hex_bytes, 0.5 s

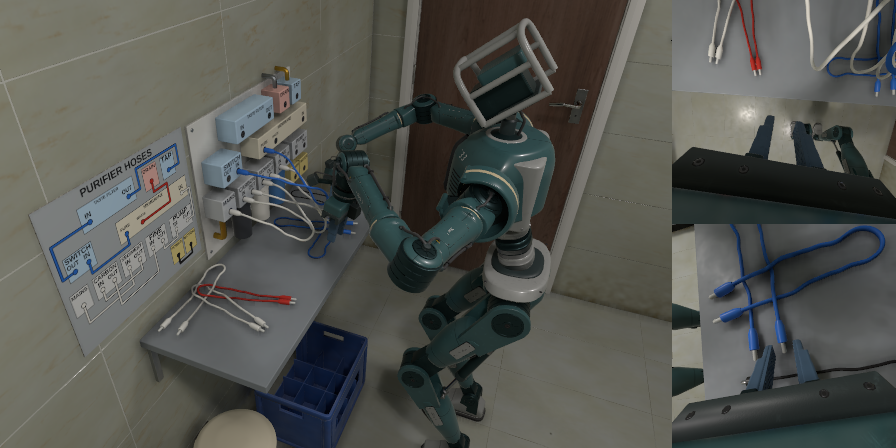R 11 898 1458, -15 87 -47, -94 2 34, 26. L 7 716 1028, -17 98 10, 52 0 86, 28. Base. Camera 1763, 1 56 83, 100 -1 0

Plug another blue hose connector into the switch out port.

7BD80886E800800800C37800800800800800800BF9800800800
